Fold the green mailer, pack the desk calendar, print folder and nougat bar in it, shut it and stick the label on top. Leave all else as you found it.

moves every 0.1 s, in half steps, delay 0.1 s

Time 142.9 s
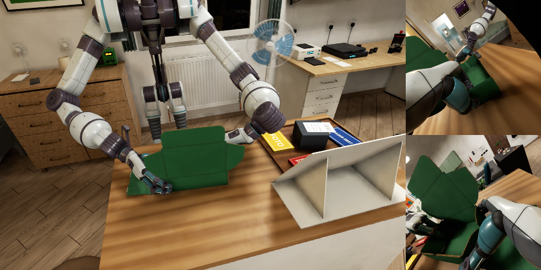C535 R461649405593534514513506401119t521474644i530643645m506642648e320618498 L512647411483599498598517512005t523460652i524424653m509445584e545606520

L500498500500500506500t501484496i502514496m500500499
L500498500500500506500t502484495i503515495m500500499
L502502500500500504500t502482495i503517495
L500500500500500504500t502481494i503518494m500499499
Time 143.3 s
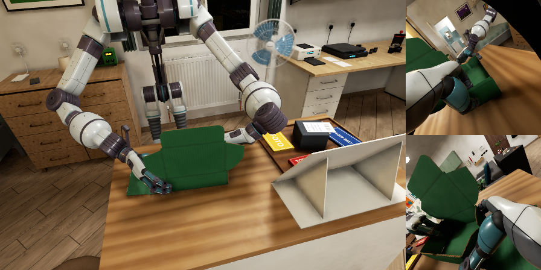C535 R461649405593534514513506401119t521474644i530643645m506642648e320618498 L512646411479598498597521512004t523459652i524424653m509445583e545606520

L500500500500500506500t502480494i503519494m500499498
L500500500t502479493i503521493
hold
Lt502478492i503522491m500500499
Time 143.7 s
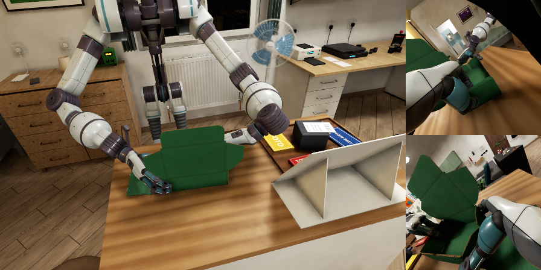C535 R461649405593534514513506401119t521474644i530644645m506642648e320618498 L512647410477597498596524512003t523457652i524424654m509444581e545606520

Lt503477492i504523491
L498500500500500502500
Lt503476491i504524490m500500499
Ri500499501
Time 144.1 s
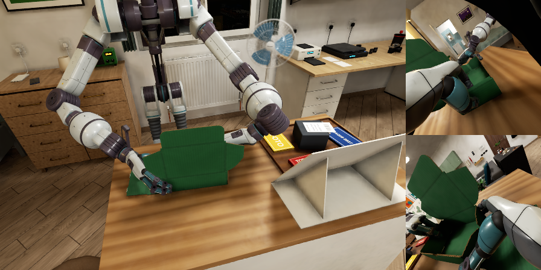C535 R461649405593534514513506401119t521474644i530644645m506642647e320618498 L512646410476597498596524512002t523457652i524425654m509444580e544606520

hold
Rt500499500i500500499m500501500
Rt498499499i500500499m500501499
Rt500499499i500501499m500501499
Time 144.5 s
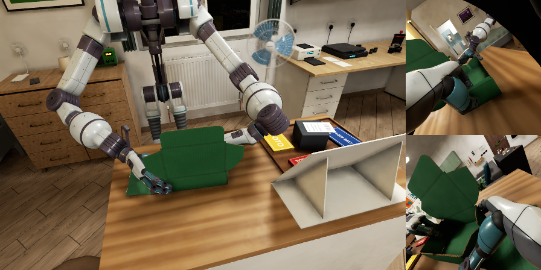C535 R461649405593534514513506401119t521474644i529644644m506643647e320618498 L512646410476597498596524512002t523457652i524425654m509444579e544606520

Rt502498498i500502499m500502498
Rt498497498i500503497m500504497
Rt499492496i500507494m500508494
Rt500490492i500510492m500510492
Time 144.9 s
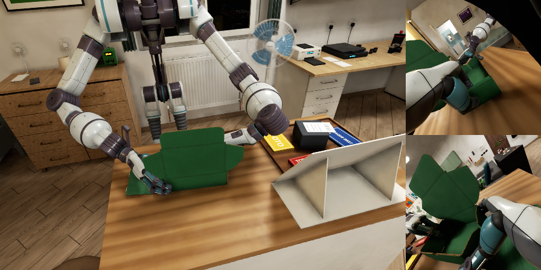C535 R462649405593534514513506401119t520469641i529649640m506648643e320618498 L512646410476597498596524512002t523457652i524425654m509444579e544606520

Rt502491492i500511490m500510490
Rt501493493m500509491
Rt501495495 Lt504476491i504525490m500500499
Rt500495495
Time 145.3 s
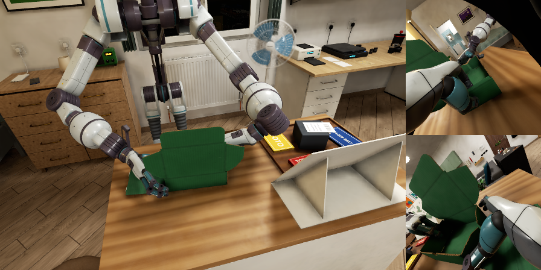C535 R461649405593534514513506401119t521458633i530659631m506659633e320618498 L512646410476597498596524512002t523457652i524425654m509444579e544606520

Rt500498498
hold
hold
hold
hold
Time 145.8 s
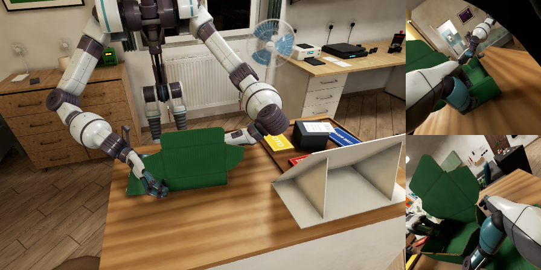C535 R461649405593534514513506401119t521456630i530660630m506661631e320618498 L512646410476597498596524512002t523457652i524425654m509444579e544606520

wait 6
L500502502
L498508500500500498500
L498512500500500496500
L496516500500500494500
L496520500
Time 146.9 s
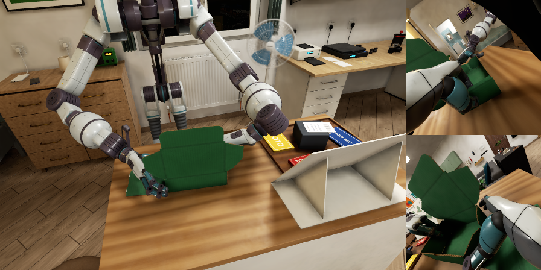C535 R461649405593534514513506401119t521456630i530660630m506661631e320618498 L512647411478597497597523512001t523456652i524425654m509444579e544606520

L494526500500500496500t505478492
L494528500502502496500
L492530500502502494500t501478492
L492532500502500496500
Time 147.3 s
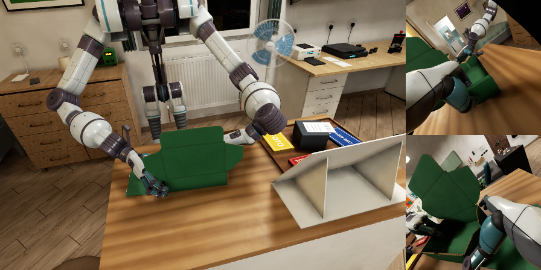C535 R462649406593534514513506401119t521456630i530660630m506661631e320618498 L512648410481598497598519511000t523454651i524428653m509444578e544606520

L492534500
hold
hold
L494532500
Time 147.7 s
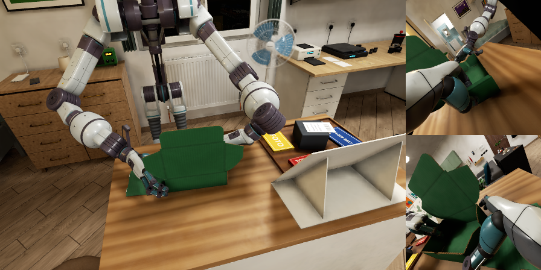C535 R461650406593534514513506401119t521456630i530660630m506661631e320618498 L512648410483599497598517512000t523455651i525430653m509443577e544606520

hold
hold
hold
L494532500t501480493i503517493
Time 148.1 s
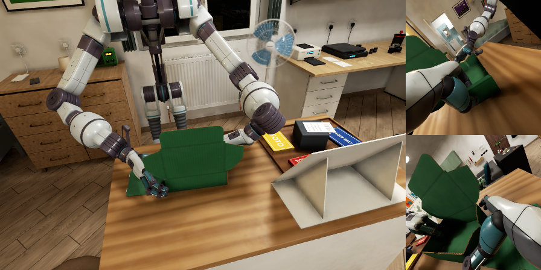C535 R461649406593534514513506401119t521456630i530660630m506661631e320618498 L512648410483599497598517511000t523455651i525431652m509443577e544606520

L494536500t501483495i503513495
L494542500t500486496i502510496
L494544500t500488496i501508497
L496544500t500488496i500506497
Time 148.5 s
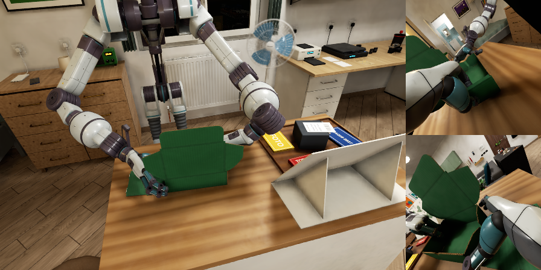C535 R461649406593534514513506401119t521456630i530660630m506661631e320618498 L512649410483599496598517511000t523456652i525432652m509443576e544606520

L496546502t500489496i501505498
L496546502t500489497i501504499
L496548502t500489497i500503499
hold
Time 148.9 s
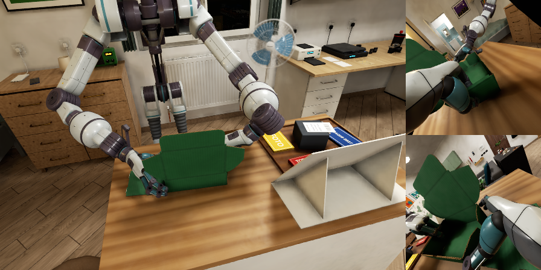C535 R461649406593534514513506401119t521456630i530660630m506661631e320618498 L511649410484599496598517511000t523458652i525432652m509443576e544606520

L498548502t500489497
Li500502499
Lt500489497
hold
Lt500487497i500504499
L498550502t501478492i502513495m500501504
Lt502474490i503516493
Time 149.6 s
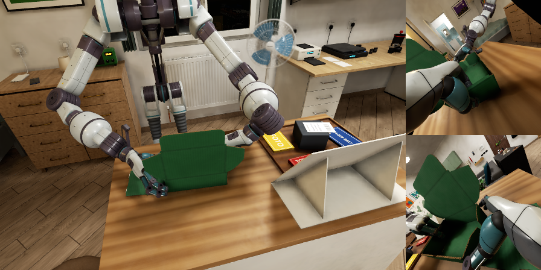C535 R461649406593534514513506401119t521456630i530660630m506661631e320618498 L511649410484599496598517511000t523458652i525433652m509443575e544606520

L498552502
hold
L498554502m500501503
hold
hold
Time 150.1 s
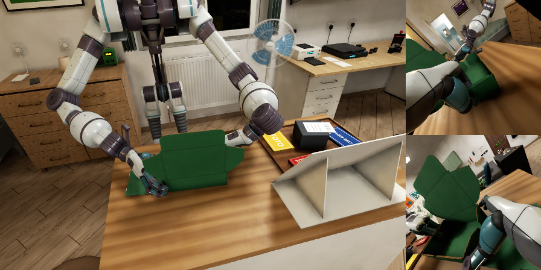C535 R461649406593534514513506401119t521456630i530660630m506661631e320618498 L511649410484599495598516511000t523458652i525434651m509443575e544606520

hold
hold
L498544502t501480493i502512495m500500503
L498536500t501492498i501505498m500500502
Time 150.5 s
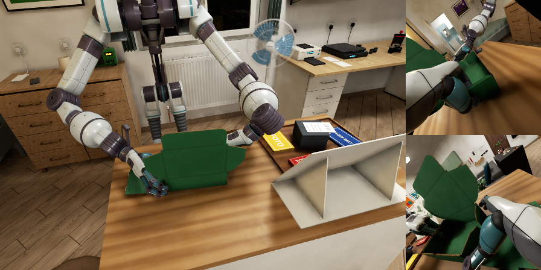C535 R461649406593534514513506401119t521456630i530660630m506661631e320618498 L512649410484599495598516511000t523458652i525434651m509443575e544606520

L498526500t500501500i500499500m500500501
R502502494 L500518498
L500508498i500499500
L502500498t500500499i500499500
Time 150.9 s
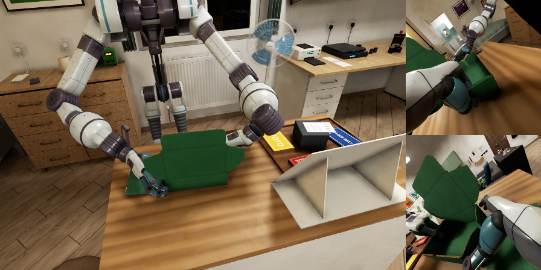C535 R461649405593534514513506401119t521456630i530660630m506661631e320619498 L511649410484599497598517511003t523460652i525432652m509443575e544607520

L502500498t500502500i499496501m500501502
Lt499507500i498490501m500500504
Lt499512501i497484502m500502508
Lt499513501i497483502m500502510
